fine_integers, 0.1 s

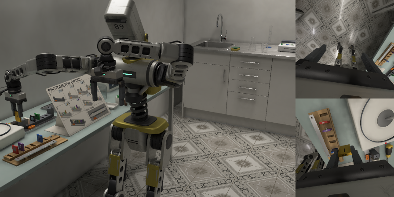R 298 -547 986, 0 0 -100, -7 -100 0, 35. L 449 126 1215, 0 0 -100, 0 -100 0, 110. Base. Camera 1479 832 1639, -84 -44 -32, -46 89 0
29819,-54742,98634,-31380,1154,-73,3535,44870,12598,121516,31411,22,0,11000,0,0,0

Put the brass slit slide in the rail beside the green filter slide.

24046,-57569,98720,-31382,1045,-47,2530,44851,12600,121559,31413,20,10,11000,9,1,0
